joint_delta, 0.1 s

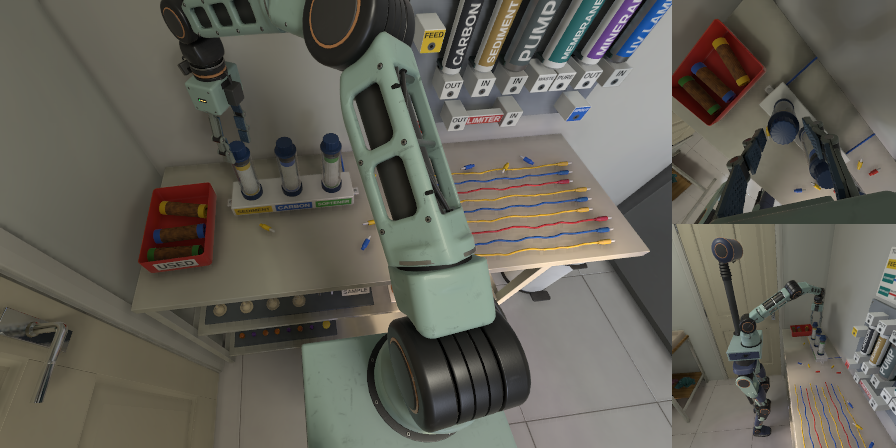R joints -6 54 42 66 -35 72 164, 582 289 221, 0 0 -100, 89 -46 0, 65. Torso joints 440. Base. Head -8 57. Camera -11 126 743, 54 -7 -84, -13 -99 0

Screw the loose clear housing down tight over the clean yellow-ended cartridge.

R504489507504502508502500 B500500500
